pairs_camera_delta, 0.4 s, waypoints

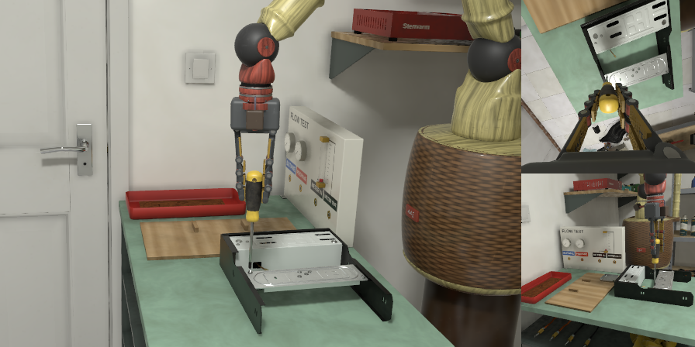R -13 32 1289, -2 97 25, 100 3 -1, 31. Camera 620, 5 -96 -27

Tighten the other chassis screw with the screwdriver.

position x=+0 y=+3 z=+1 rotation rx=+2.4 ry=-46.0 rz=-13.2 grip=-9
